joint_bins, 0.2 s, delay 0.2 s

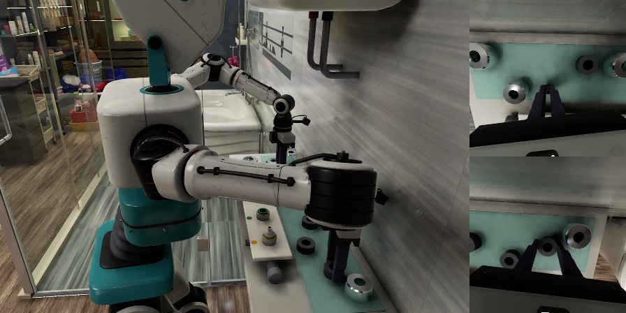R joints 103 48 -119 108 -88 68 -107, 434 -231 18, 0 1 -100, -27 -96 -1, 48. L joints 106 46 -123 94 100 -69 43, 489 274 32, 0 0 -100, -1 -100 0, 11. Torso joints 344. Base. Camera 40 -802 614, 22 88 -41, 97 -25 -1

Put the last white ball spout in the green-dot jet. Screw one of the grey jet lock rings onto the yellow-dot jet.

142 132 136 138 140 143 131 76 136 123 134 143 131 121 149 17 128 128 128 128
